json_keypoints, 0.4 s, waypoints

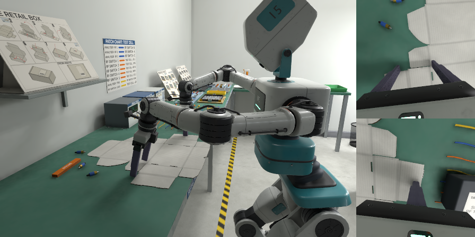R 467 -277 15, 0 0 -100, -15 -99 0, 0. L 612 140 21, 24 -12 -96, -12 -99 10, 110. Base. Camera 351 1033 461, 11 -96 -26, -99 -12 -1
{"right": {"points": [466.6, -277.7, 135.0, 468.2, -267.4, 15.0, 465.1, -287.2, 14.9]}, "left": {"points": [583.3, 155.4, 136.3, 604.2, 76.5, 27.1, 620.3, 204.5, 14.5]}, "base": [0.0, 0.0, 0.000]}

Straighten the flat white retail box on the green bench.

{"right": {"points": [466.5, -278.5, 130.0, 467.8, -268.1, 10.0, 465.8, -288.0, 9.9]}, "left": {"points": [569.6, 161.6, 143.3, 583.5, 82.7, 32.8, 595.8, 211.4, 19.0]}}
